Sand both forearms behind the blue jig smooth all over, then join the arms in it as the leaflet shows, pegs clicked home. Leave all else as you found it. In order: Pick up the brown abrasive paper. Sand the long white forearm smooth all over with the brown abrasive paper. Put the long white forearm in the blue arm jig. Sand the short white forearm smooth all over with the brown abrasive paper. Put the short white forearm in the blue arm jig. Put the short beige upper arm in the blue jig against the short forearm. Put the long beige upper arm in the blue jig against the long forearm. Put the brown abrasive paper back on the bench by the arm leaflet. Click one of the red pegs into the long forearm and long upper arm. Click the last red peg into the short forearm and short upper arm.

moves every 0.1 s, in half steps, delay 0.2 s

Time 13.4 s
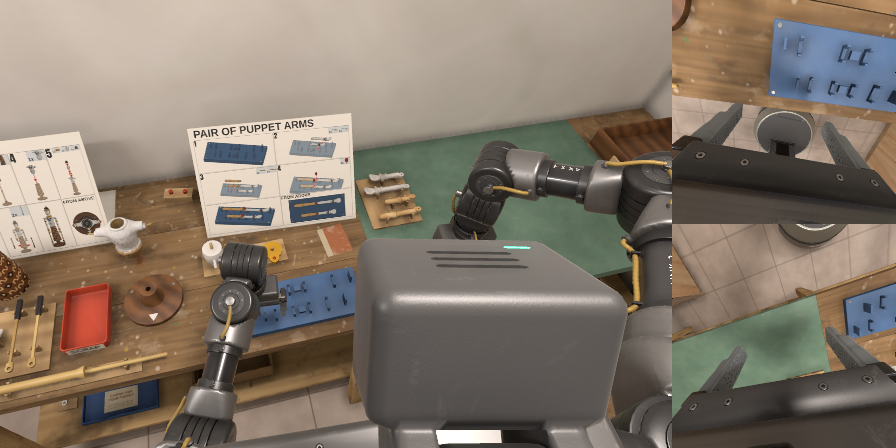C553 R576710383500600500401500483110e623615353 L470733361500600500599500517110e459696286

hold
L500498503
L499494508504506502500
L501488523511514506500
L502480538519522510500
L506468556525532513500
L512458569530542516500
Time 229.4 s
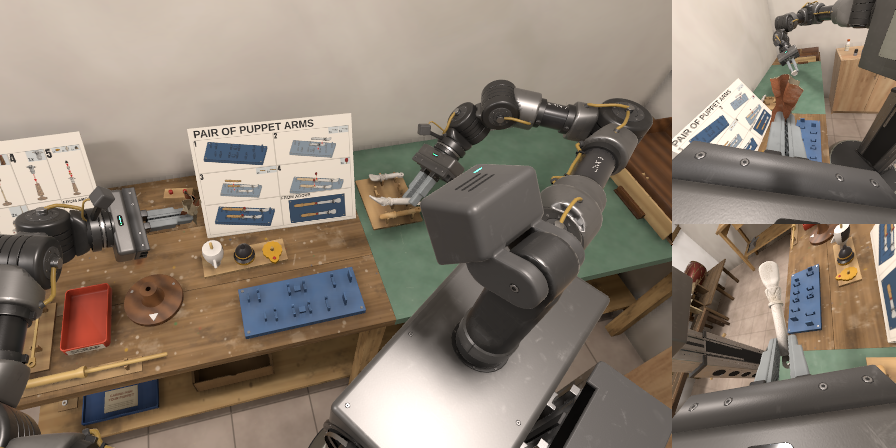C553 R561702423444567451459529586014e657649424 L444663376580534550543527414002e411639274

R530578662536512477500 L456544520436454497500
R488572675528510481500 L452544518435454496500
R460570679522508486500e390500581 L451544517435454496500
R452574664521506490500e382502574 L449544515435454496500
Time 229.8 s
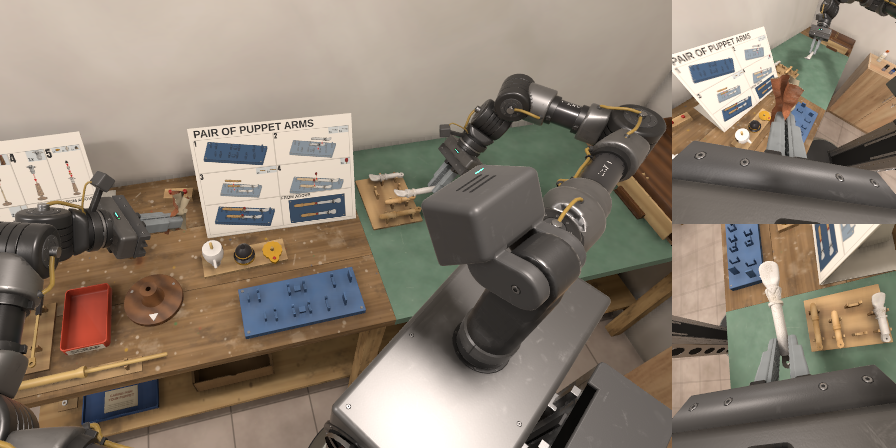C553 R574718451453585476470510595014e650649429 L436672379565555553568490428002e413634280

R464584617516504494500 L452540512435454496500
R482596561 L457536511438456496500
R496586520506502498500 L467528508452466497500
R500562506 L478518506467476499500
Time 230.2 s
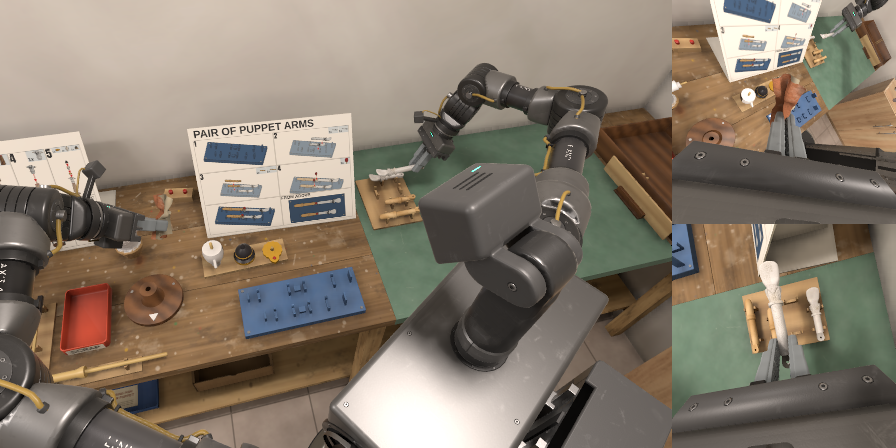C553 R567734478458590487473502596014e632651441 L426680382552574543585462463002e419627295

R498532501 L489510502483488499500
hold
L499500498500500500500
hold
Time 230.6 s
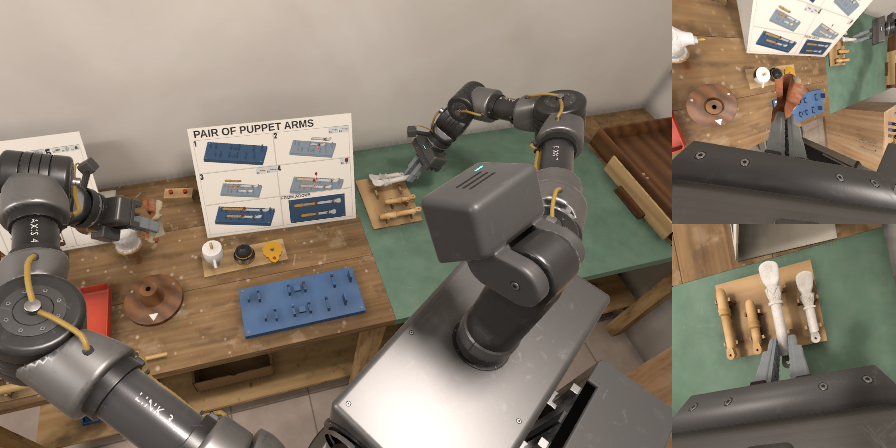C553 R567745480458590488474500597014e630654441 L422684383547581534588455484002e425624304

hold
L500500500
hold
R499512498
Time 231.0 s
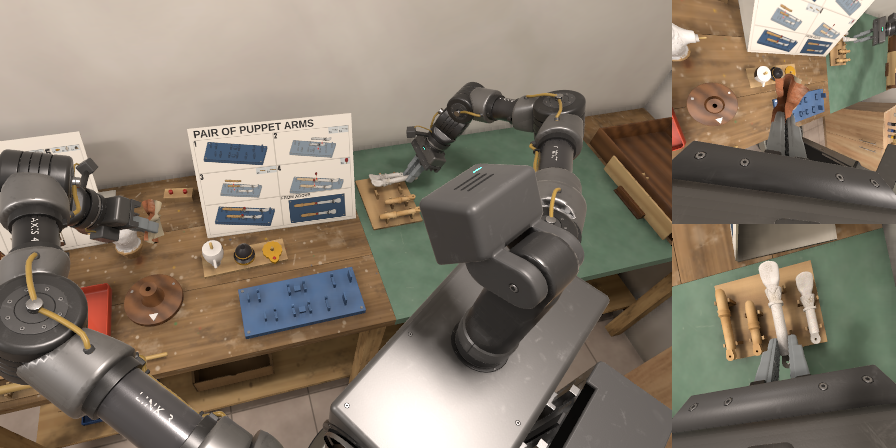C553 R567745479458590489474500597014e630654441 L422684383547581535588455484002e424624303

R500534497
R502546496
R503538497
R500522500
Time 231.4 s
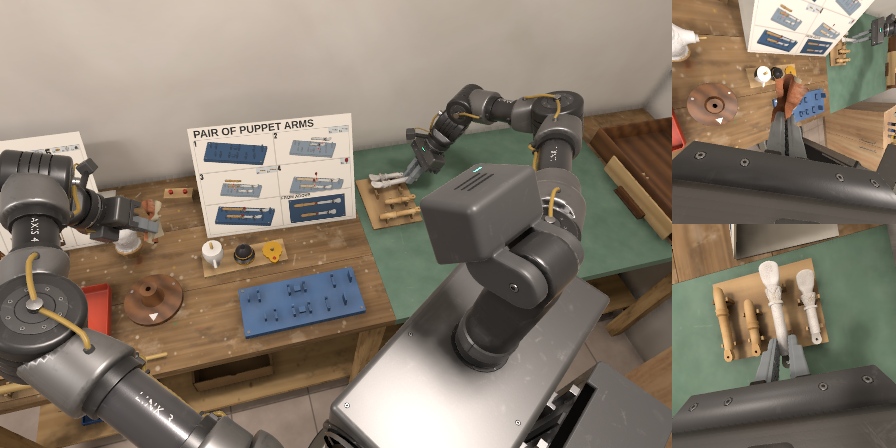C553 R567749479459590488474500597014e628656442 L422684383547581535588455484002e424624303

R500510500
R502506499
hold
hold
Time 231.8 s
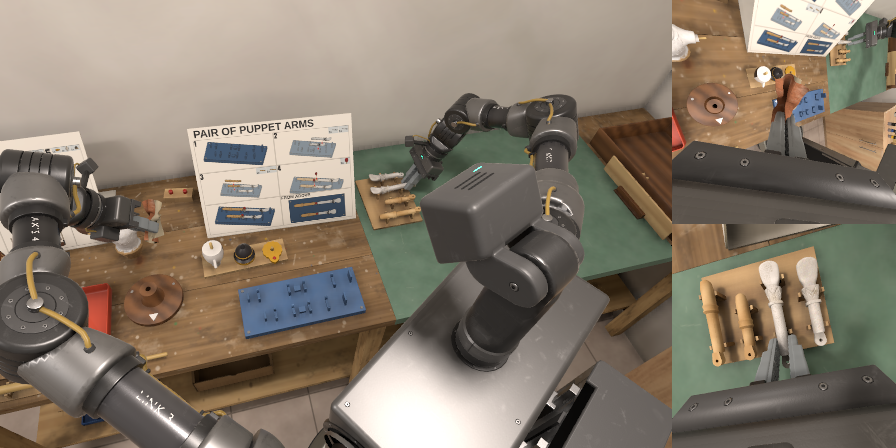C553 R567753479458590489474500597014e628658442 L422684383547581535588455484002e424624303

hold
R502502499500498497510
R502502499500498497506
hold
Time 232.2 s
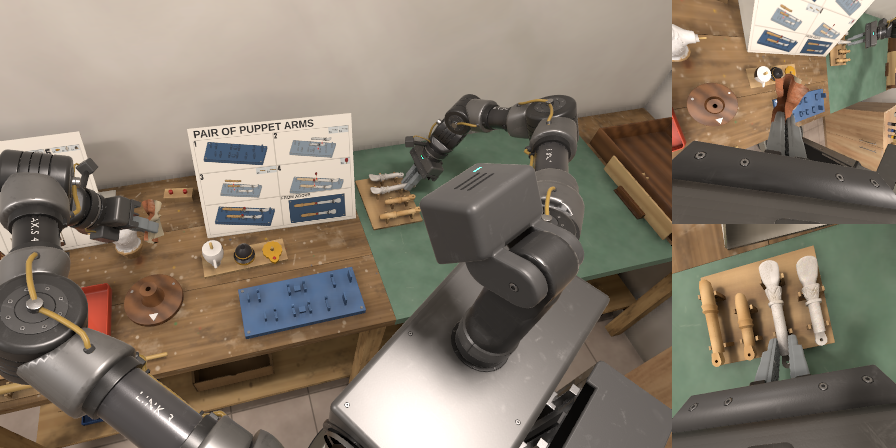C553 R567753479458590489474500597014e628658442 L422684383547581535588455484002e424624303

hold
hold
hold
R500504500500500503500
R500508500
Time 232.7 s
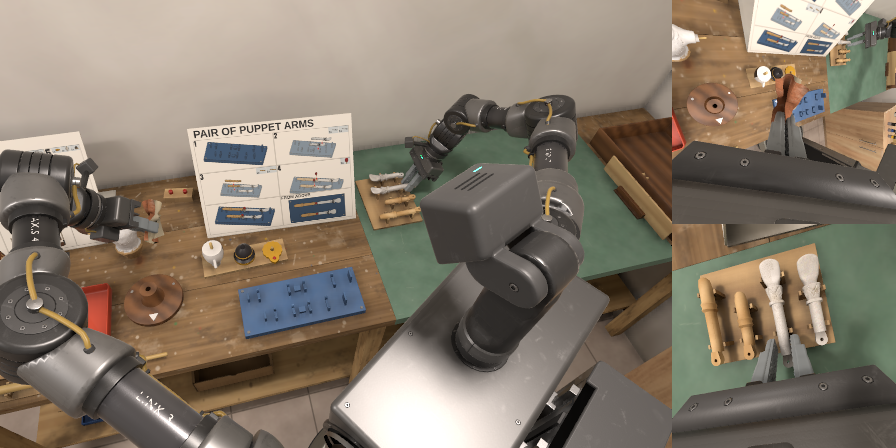C553 R567753479459590488474500596020e627658442 L422684383547581535588455484002e424624303

R500512500500500503500
R500512500500500503500
hold
hold
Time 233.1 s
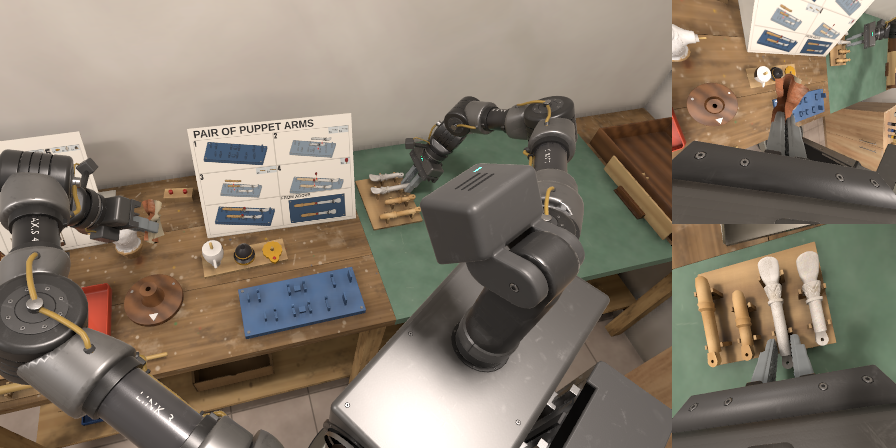C553 R567755479457590488474500596020e627659442 L422684383547581535588455484002e424624303

hold
R500498500500500500480
hold
R500500500
hold
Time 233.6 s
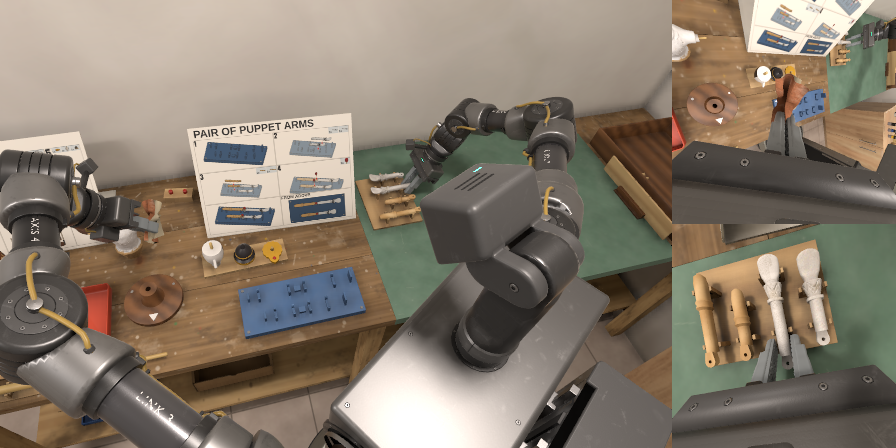C553 R567756479457589488474500596014e627659442 L422684383547581535588455484002e424624303

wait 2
R499490498 L496492501506506500500
R499474498 L490484504517512501500
R500448500 L481470506534524499500
R503428495 L476460505546534497500
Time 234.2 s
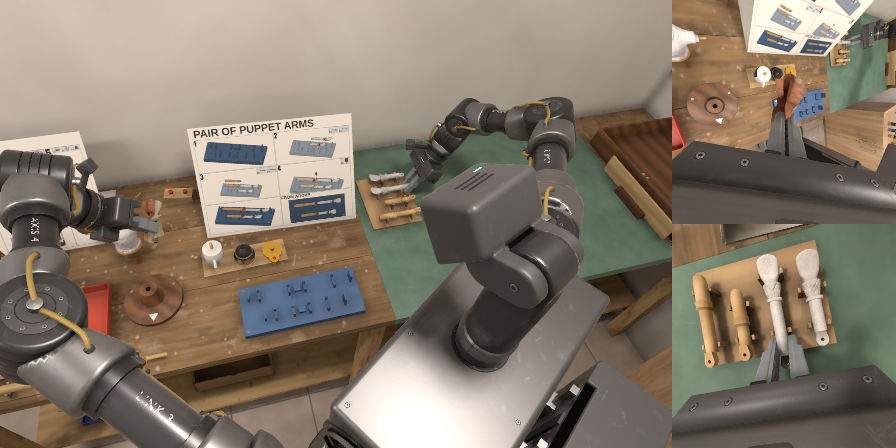C553 R567755479457589488474500597014e628658442 L422683383548580535588456481002e424624303

R509414465498500501500 L470450508554542498500e495500488
R522412428496502501500 L473448508557542498500
R539424378494502502500 L494462505548536498500
R546438340490504504500 L523478502536526498500
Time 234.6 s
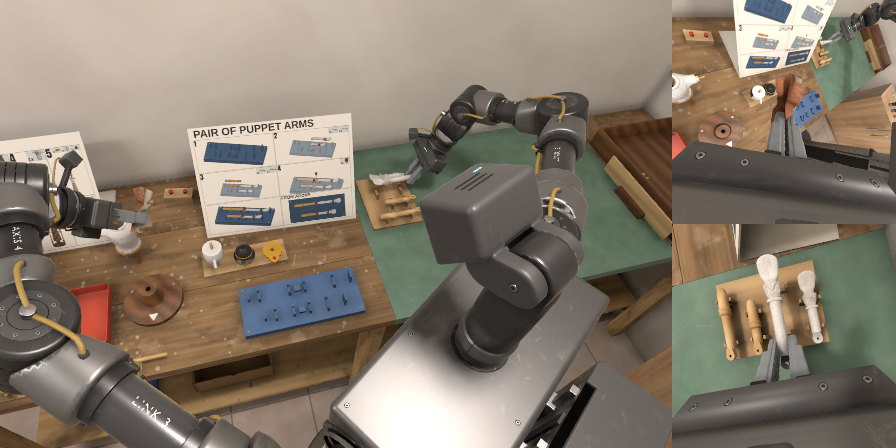C553 R568741475456589488474500597014e638652437 L417675385558567546579466449002e423624300

R526446329488504505500 L558504497520514498500
R486446345487506506500 L577518494
R423446376483508507500 L568522493
R369446402478510508500 L547516496
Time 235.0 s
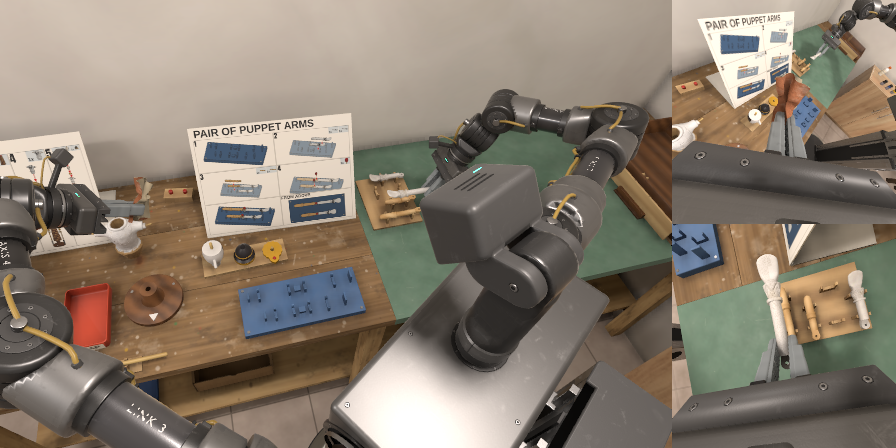C553 R575729446454588485477504597014e657649424 L423672385566557549569479431002e418629293

R332448424477510510500 L521510500
R315448431477510510500e377494587 L508506503
R310444432478512511500e356486581
R310442432478512511500e343484573
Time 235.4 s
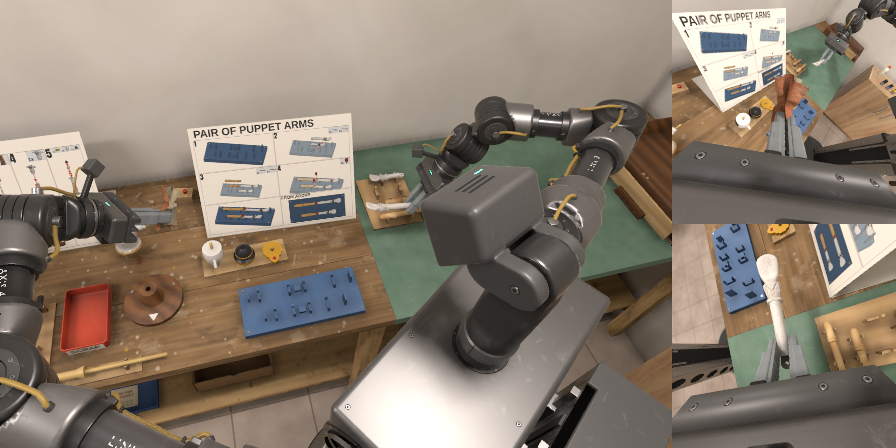C553 R550718428448583477483516597014e642649435 L431675384566556549569478431002e416633289

R310442432478512511500e336490561
R308442432478512511500e326490544 L500500497501502502500
R310444435478512511500e324490529
R309446433478512511500e325494512
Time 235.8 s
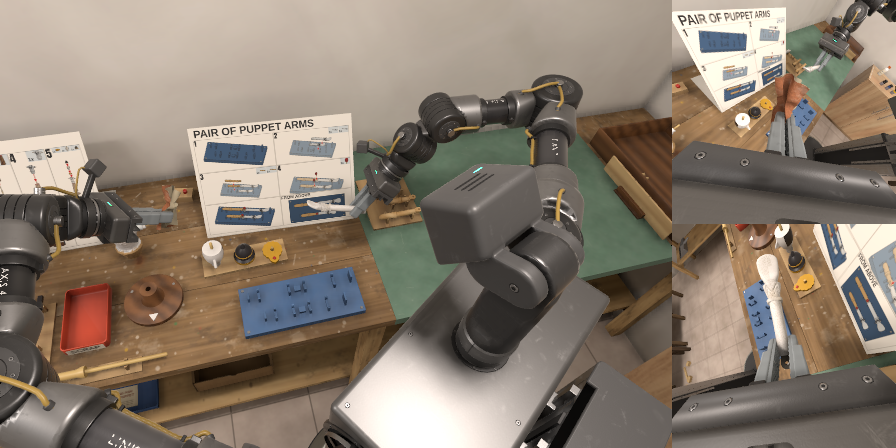C553 R513707415441575470489529595014e610646447 L432675384566556549569478431002e416632289

R307442435478514511500 L500496500
R309446433479514510500
R311438436478514511500
R321446438479512510500
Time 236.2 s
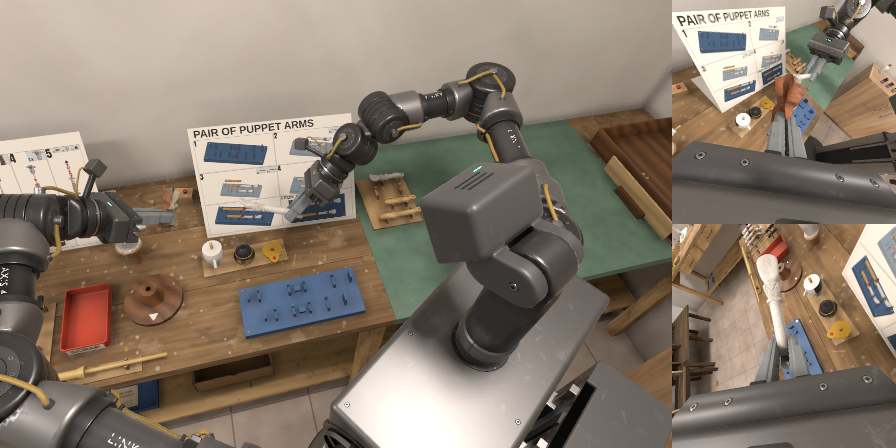C553 R476697402434567465495543590014e576645447 L432675384566557549569479431002e416633289

R356458451484510509500
R400470465490508506500e420494466
R449484484494506505500
R480492496497502503500
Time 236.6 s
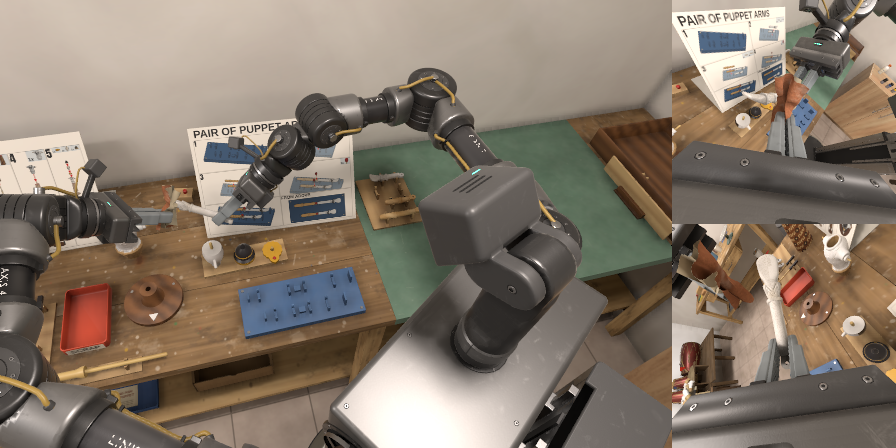C553 R445688391429559462498553585014e552645440 L431675384566556549569479431002e416633289

hold
hold
hold
hold
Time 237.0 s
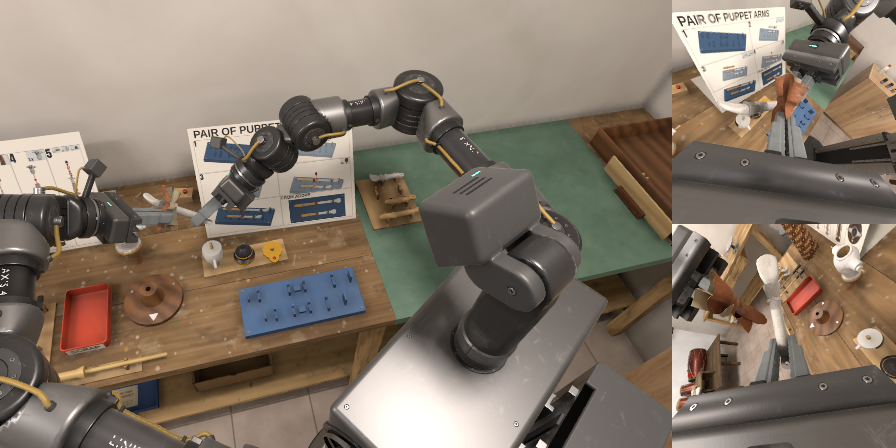C553 R441686390427557461498555584014e550645439 L432675384566557549569479431002e416633289

hold
L498506510
L494512521501498502500
L498516525
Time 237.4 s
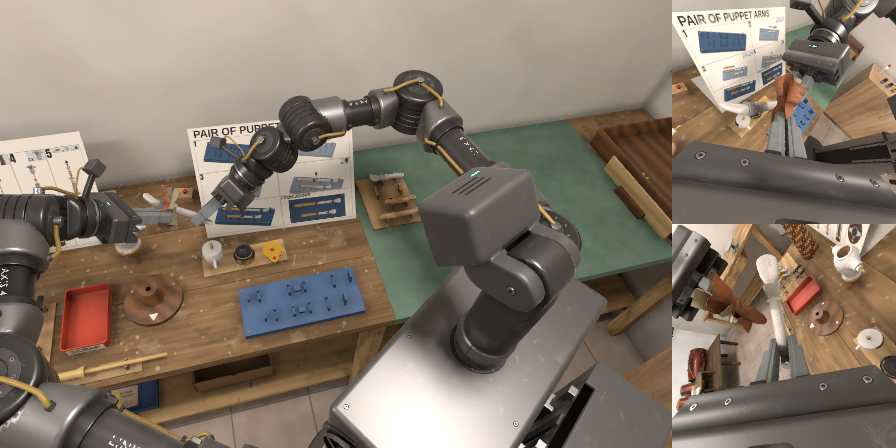C553 R440686390427557461498555584014e550645439 L431675384566556549569479431002e416633290

L501516523
L506512516
L509508511
L507504505
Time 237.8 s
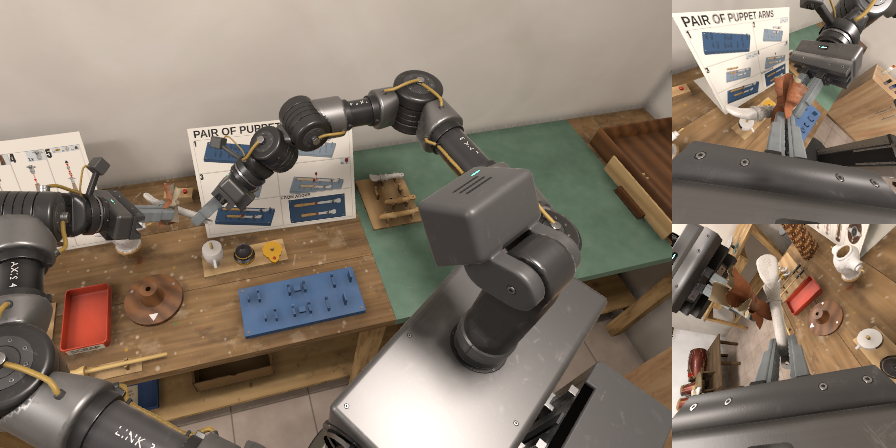C553 R440686390427557461499555584014e550645439 L431678389566557550570480431002e418635294

L504502502
hold
hold
L502502499
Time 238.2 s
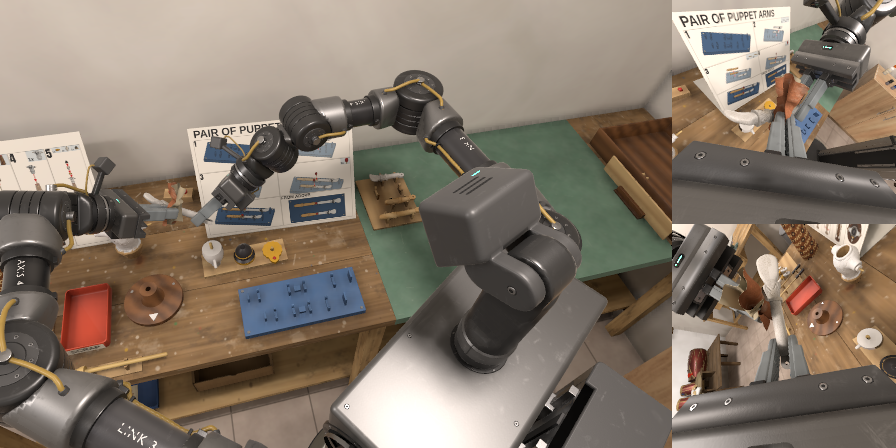C553 R441686390427557462499555584014e550645439 L432679390565557550570480431002e418635294

L499508496
L499510496
L505494506
L509478516
L504496505
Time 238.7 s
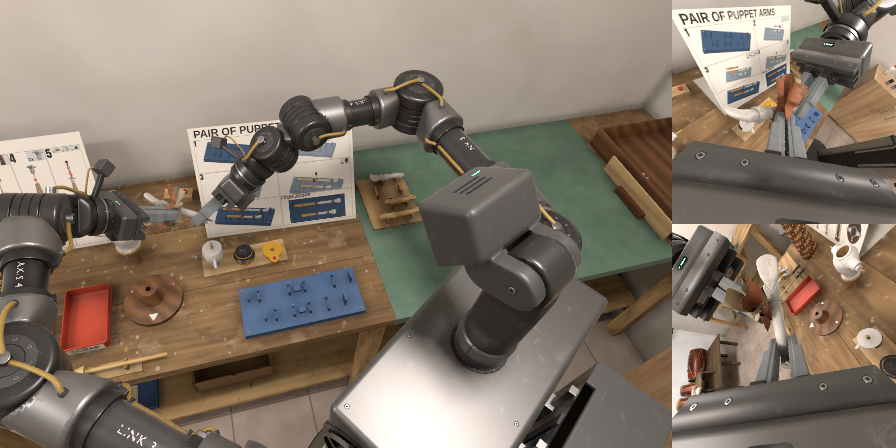C553 R441686390427557462499555584014e550645439 L432680389566557550570480431002e418636294

L495522488
L498510494
L505482512
L504490507
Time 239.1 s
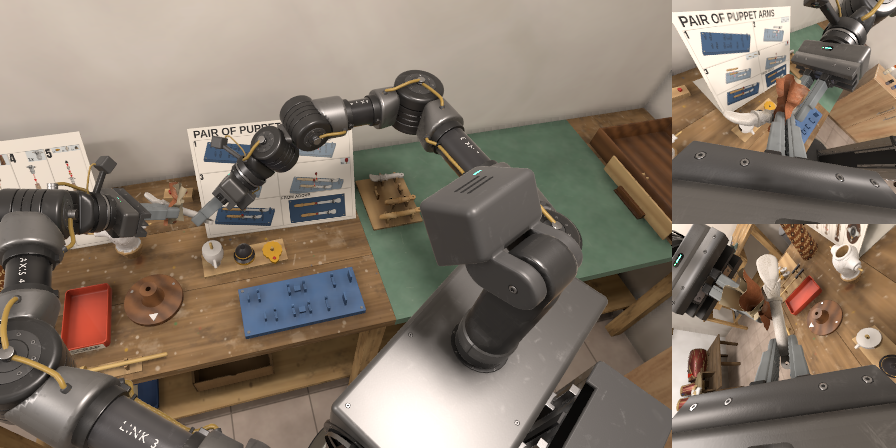C553 R441686390427557462499555584014e550645439 L432680389565557550570480431002e417636294

L499520493
L502510499
L506482510
L502490506
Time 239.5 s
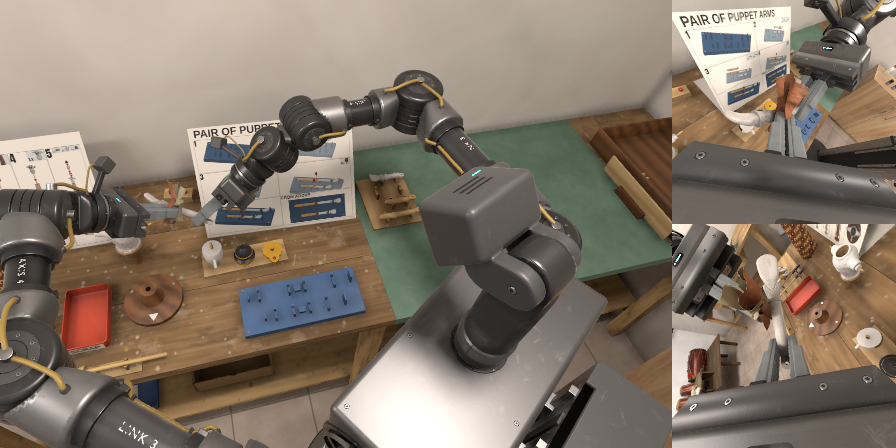C553 R441686390427557462499555584014e550645439 L432680389565557550570480431002e417636294

L498520491
L502510499
L508482512
L504490507
